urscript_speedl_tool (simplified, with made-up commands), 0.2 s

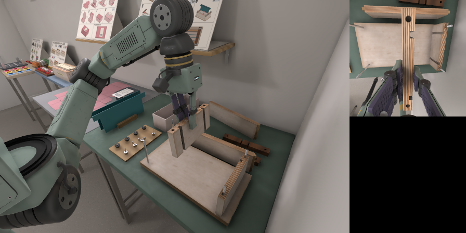R 22 253 367, 11 99 -9, 77 -14 -63, 17. Base. Camera 478, -3 54 84, 100 5 0

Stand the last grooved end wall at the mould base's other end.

speedl(in_tool([0.013, -0.287, -0.033, 0.30, 0.02, 0.00]), a=5)
rq_move(255)
set_base([0.000, 0.000, 0.00])
